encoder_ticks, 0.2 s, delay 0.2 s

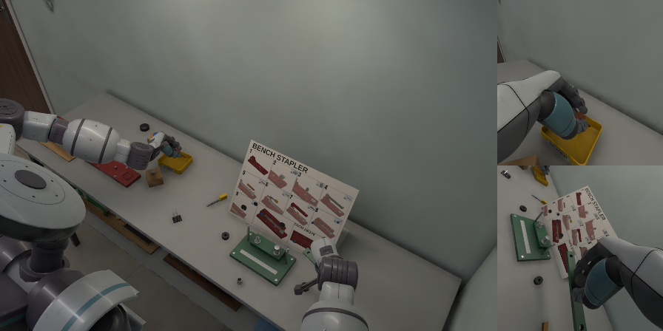R joints 117 95 -86 119 90 -44 -23, 626 -481 189, 27 -13 -95, 74 67 11, 28, tips 22 34 153, 35 82 154, 9 82 154. L joints 123 57 -117 112 19 -65 150, 828 308 68, 57 -27 -78, -56 -82 -13, 10, tips 22 -42 152, 34 -71 154, 9 -74 154. Torso joints 392. Base. Camera -37 -653 1250, 58 40 -71, 58 -82 1
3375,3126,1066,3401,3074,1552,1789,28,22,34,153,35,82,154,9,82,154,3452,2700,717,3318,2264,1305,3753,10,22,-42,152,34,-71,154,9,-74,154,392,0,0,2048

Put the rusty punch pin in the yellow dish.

3375,3126,1067,3402,3074,1551,1790,13,26,65,143,32,66,149,9,67,149,3416,2705,720,3309,2226,1315,3773,0,23,-51,150,33,-68,153,9,-70,152,393,0,0,2048
